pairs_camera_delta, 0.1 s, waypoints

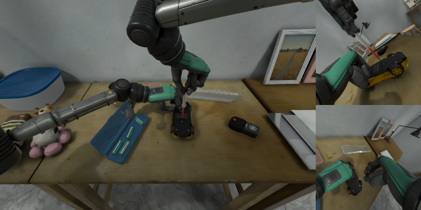R 79 -43 402, 7 73 68, 88 -37 31, 2, tips 15 39 124, 24 57 126, 6 54 124, -10 43 56, -22 41 52. L 83 17 525, 61 55 57, -79 49 37, 0, tips 21 -44 80, 17 -51 125, 6 -44 74, -10 -40 66, -22 -39 60. Base. Head 5 25. Camera 416, -2 -74 -67

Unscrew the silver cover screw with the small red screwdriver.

R: position x=+3 y=+11 z=-10 rotation rx=+5.6 ry=+4.9 rz=+5.3 grip=-1 thumb thumb_x=+2 thumb_y=+10 thumb_z=-3 index index_x=-2 index_y=-9 index_z=-3 middle middle_x=+0 middle_y=-1 middle_z=+0 ring ring_x=+0 ring_y=+0 ring_z=+0 little little_x=+0 little_y=+0 little_z=+0 | L: position x=+0 y=+1 z=+1 rotation rx=-0.5 ry=-0.8 rz=+0.2 thumb thumb_x=+1 thumb_y=+0 thumb_z=+1 index index_x=-1 index_y=-3 index_z=+0 middle middle_x=+0 middle_y=+0 middle_z=+0 ring ring_x=+0 ring_y=+0 ring_z=+0 little little_x=+0 little_y=+0 little_z=+1 | base forward=+0 left=+0 turn_left=+0.0 | head pan=-0.2 tilt=+0.0
